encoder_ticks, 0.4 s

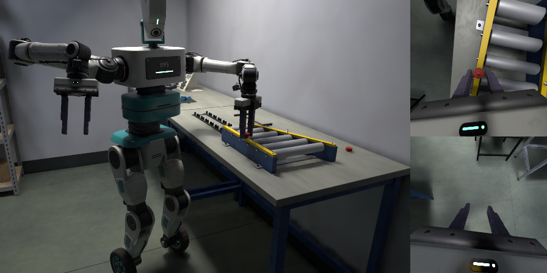R joints 51 112 -41 125 -94 80 55, 346 -526 218, 31 -29 -91, -57 -82 7, 52. L joints 86 29 -85 82 -94 92 -129, 526 144 96, 0 0 -100, 4 100 0, 40. Torso joints 386. Base. Camera 1301 -924 523, -66 68 -32, 72 70 1
2625,3325,1581,3474,974,2961,2673,52,3029,2373,1077,2982,983,3099,579,40,386,0,0,2048

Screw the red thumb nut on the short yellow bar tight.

2625,3325,1581,3475,974,2961,2673,52,3020,2371,1091,2980,974,3107,1162,40,386,0,0,2048
